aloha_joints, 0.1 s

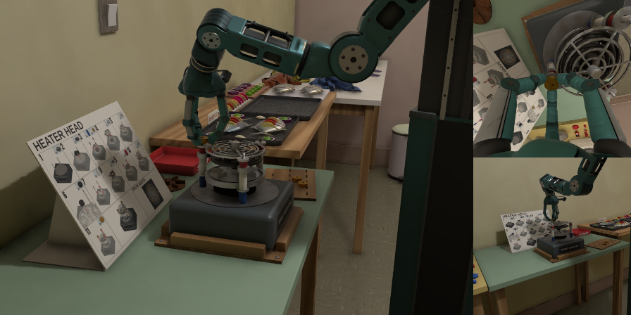R joints 65 29 78 -32 -83 -128, 239 -474 206, 0 1 -100, 50 87 1, 21, tips 0 -20 152, 16 9 152, -16 9 153. Torso joints 839. Base. Camera 1165 191 517, -81 -51 -30, -53 85 1
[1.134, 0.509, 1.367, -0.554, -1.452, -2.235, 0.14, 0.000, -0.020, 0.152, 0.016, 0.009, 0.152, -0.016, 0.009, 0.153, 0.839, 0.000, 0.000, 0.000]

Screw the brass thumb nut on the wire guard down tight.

[1.107, 0.614, 1.174, -0.699, -1.673, -1.791, 0.04, 0.000, -0.012, 0.149, 0.005, 0.002, 0.147, -0.005, 0.003, 0.146, 0.839, 0.000, 0.000, 0.000]
